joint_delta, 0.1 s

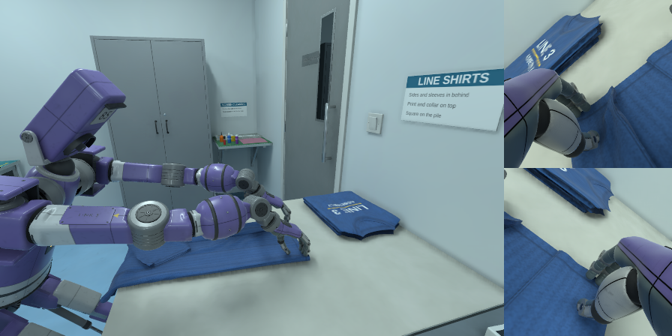R joints 113 4 -68 26 53 -50 20, 789 -87 822, 6 1 -100, 99 8 6, 33, tips 17 45 123, 21 93 125, 4 93 125, -13 94 122. L joints 113 6 -68 28 54 -50 19, 790 102 824, 7 0 -100, -99 9 -7, 33, tips 18 -45 122, 21 -93 126, 4 -93 125, -12 -93 122. Torso joints 311. Base. Camera 572 -747 1334, 14 94 -30, 99 -15 -2

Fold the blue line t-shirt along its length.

R503471509437510525466500t500500500i500500501m500499500r500500500 L498481508455510525469499t500500500i500500500m500500500r500500500 B500500500
